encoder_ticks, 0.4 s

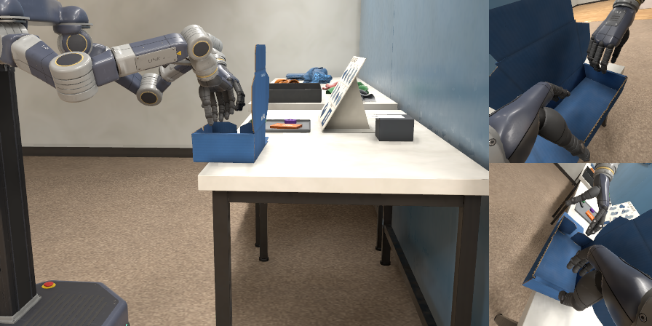R joints 28 76 -67 61 96 -77 -57, 598 -95 900, 8 3 -100, 13 99 4, 45, tips 14 17 124, 21 77 126, 4 77 126, -13 78 121, -28 80 109. L joints 31 60 -46 76 70 -81 1, 581 106 915, -18 -34 -92, -85 53 -3, 96, tips 15 15 122, 21 -105 124, 4 -109 124, -12 -110 120, -27 -106 101. Torso joints 488. Base. Camera 853 -1531 1090, -12 97 -21, 99 12 -1
2370,2918,1288,2741,3140,1177,1401,45,14,17,124,21,77,126,4,77,126,-13,78,121,-28,80,109,2403,2730,1526,2917,2841,1125,2058,96,15,15,122,21,-105,124,4,-109,124,-12,-110,120,-27,-106,101,488,0,0,2048

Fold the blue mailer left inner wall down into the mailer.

2307,2939,1276,2672,3121,1200,1497,61,15,10,124,21,83,126,4,83,126,-13,83,121,-27,86,109,2545,2622,1574,2971,2928,1087,2075,96,15,20,118,21,-112,120,4,-113,121,-12,-114,118,-28,-111,97,489,0,0,2048
